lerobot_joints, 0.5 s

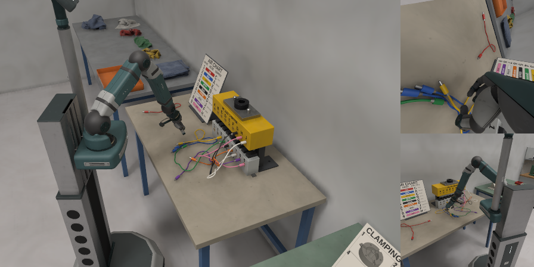R joints -50 48 111 -11 -60, 421 400 899, 51 -20 -84, -11 95 -30, 13, tips 17 27 106, 17 67 107, 6 44 74. Torso joints 749. Base. Camera 516 -1315 2060, 0 83 -56, 100 0 -1
{"j1.pos": -50.2, "j2.pos": 48.1, "j3.pos": 110.9, "j4.pos": -11.0, "j5.pos": -60.3, "grip.pos": 14, "thumb_x.pos": 17.5, "thumb_y.pos": 26.8, "thumb_z.pos": 106.3, "index_x.pos": 17.3, "index_y.pos": 66.9, "index_z.pos": 107.4, "middle_x.pos": 6.1, "middle_y.pos": 43.6, "middle_z.pos": 74.2, "t1.pos": 749.1, "forward.pos": 0.0, "left.pos": 0.0, "turn_left.pos": 0.0}

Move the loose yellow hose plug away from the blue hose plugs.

{"j1.pos": -53.7, "j2.pos": 47.9, "j3.pos": 116.2, "j4.pos": -19.1, "j5.pos": -51.5, "grip.pos": 14, "thumb_x.pos": 17.5, "thumb_y.pos": 26.1, "thumb_z.pos": 106.4, "index_x.pos": 16.9, "index_y.pos": 67.2, "index_z.pos": 107.8, "middle_x.pos": 6.5, "middle_y.pos": 43.8, "middle_z.pos": 74.3, "t1.pos": 749.1, "forward.pos": -0.1, "left.pos": 0.0, "turn_left.pos": 0.0}
